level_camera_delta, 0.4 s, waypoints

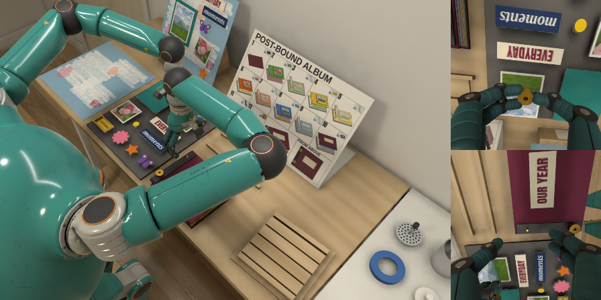R -107 863 700, 1 100 1, -74 1 -67, 74, tips 0 -46 146, 12 45 146, -12 45 147. L -143 891 858, -1 100 0, -73 0 68, 12, tips 0 17 129, 12 -12 130, -12 -12 131. Base. Camera 963, 0 79 62, 100 -1 0

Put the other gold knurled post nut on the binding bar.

R500500500500500500501i500501500m500500500 L500500500500500500488t500494497i500506497m500504498 B466436501
